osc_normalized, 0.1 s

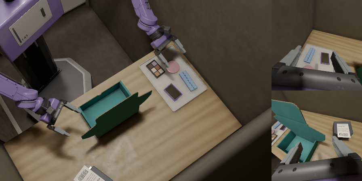R 513 -198 239, 75 25 -61, 31 -95 0, 94. L 650 337 173, 90 -10 -42, -13 -99 -4, 94. Base. Camera 889 -327 1527, -19 29 -94, 78 63 4

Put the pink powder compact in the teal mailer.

[0.000, 0.000, 0.000, 0.000, 0.000, 0.000, -1.00, -0.048, 0.029, -0.109, -0.023, 0.094, 0.064, -1.00, 0.000, 0.000, 0.000]
